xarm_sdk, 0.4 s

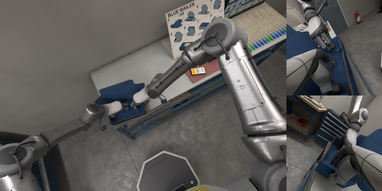R 553 -76 924, 0 6 -100, 17 98 6, 29, tips 14 25 135, 26 70 136, 7 71 135, -11 44 71. L 579 53 898, 1 0 -100, -13 99 0, 56, tips 13 -15 134, 26 -88 135, 7 -87 135, -11 -44 72. Base. Camera 279 -17 1786, 35 -11 -93, -46 -88 -7
right.set_servo_cartesian([553.1, -76.1, 924.4, 176.4, -0.4, 170.4])
right.set_gripper_position(238)
right.move_thumb(14.3, 25.3, 134.8)
right.move_index(25.8, 70.1, 135.6)
right.move_middle(6.7, 70.8, 134.7)
right.move_ring(-10.6, 43.7, 71.4)
left.set_servo_cartesian([578.7, 53.3, 898.4, -179.8, 0.3, -172.3])
left.set_gripper_position(461)
left.move_thumb(12.7, -14.7, 134.0)
left.move_index(25.6, -87.5, 135.3)
left.move_middle(6.9, -86.8, 135.2)
left.move_ring(-11.1, -43.5, 71.9)
base.move(0.0, 0.0, 0.0)

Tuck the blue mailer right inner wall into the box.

right.set_servo_cartesian([555.2, -76.5, 918.1, 180.2, 0.2, 170.4])
right.set_gripper_position(69)
right.move_thumb(15.5, 39.0, 131.7)
right.move_index(25.3, 65.5, 134.1)
right.move_middle(6.7, 66.8, 133.7)
right.move_ring(-10.6, 43.8, 66.8)
left.set_servo_cartesian([576.7, 55.5, 889.3, -180.1, -0.1, -172.5])
left.set_gripper_position(448)
left.move_thumb(12.7, -15.8, 134.1)
left.move_index(25.6, -84.5, 135.3)
left.move_middle(7.0, -88.3, 136.6)
left.move_ring(-11.2, -43.6, 72.2)
base.move(0.0, -0.1, 0.0)
